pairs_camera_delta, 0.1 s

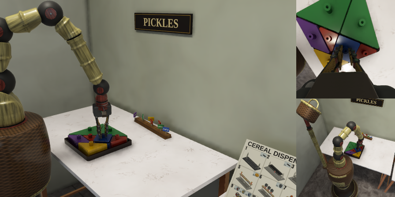R -248 190 1573, -4 89 45, 94 -11 31, 20. Base. Camera 757, -1 -95 -31

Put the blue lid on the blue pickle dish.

position x=+1 y=+6 z=+1 rotation rx=+0.0 ry=-0.2 rz=-0.1 grip=-20 | base forward=+0 left=+0 turn_left=+0.0
